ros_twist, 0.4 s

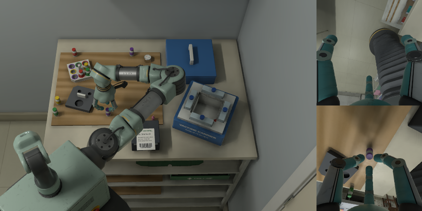R 296 -443 914, 1 0 -100, -60 80 0, 25, tips 0 -20 147, 18 10 147, -18 10 147. L 449 56 1085, 0 0 -100, 0 -100 0, 142, tips 0 82 147, 71 -41 147, -71 -41 147. Base. Camera -449 110 2362, 34 -42 -84, -74 -67 4

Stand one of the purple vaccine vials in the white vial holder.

right_twist: {linear: {x: -0.003, y: -0.002, z: -0.030}, angular: {x: 0.00, y: 0.00, z: 0.00}}
right_gripper: {position: 0.029}
right_thumb: {thumb_x: 0.000, thumb_y: 0.000, thumb_z: 0.000}
right_index: {index_x: 0.000, index_y: 0.000, index_z: 0.000}
right_middle: {middle_x: 0.000, middle_y: 0.000, middle_z: 0.000}
left_twist: {linear: {x: 0.000, y: 0.000, z: 0.000}, angular: {x: 0.00, y: 0.00, z: 0.00}}
left_gripper: {position: 0.142}
left_thumb: {thumb_x: 0.000, thumb_y: 0.000, thumb_z: 0.000}
left_index: {index_x: 0.000, index_y: 0.000, index_z: 0.000}
left_middle: {middle_x: 0.000, middle_y: 0.000, middle_z: 0.000}
cmd_vel: {linear: {x: 0.000, y: 0.000}, angular: {z: 0.000}}
